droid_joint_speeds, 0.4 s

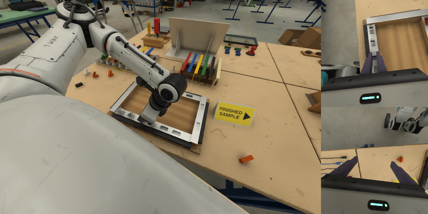R joints 106 72 -91 113 -80 101 -138, 390 -350 168, 0 0 -100, 0 100 0, 128. L joints 102 39 -114 129 92 -101 11, 301 266 57, -10 49 -87, 98 22 1, 15. Torso joints 360. Base. Head 35 52. Camera 132 43 472, 51 35 -79, 57 -82 0

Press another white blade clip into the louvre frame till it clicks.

[0.00, -0.02, 0.00, -0.01, 0.00, 0.00, 0.00, 0.00, -0.06, -0.01, -0.04, -0.02, -0.07, 0.04, 0.00, 1.00, -0.002, 0.000, 0.000, 0.000, 0.00, 0.00]
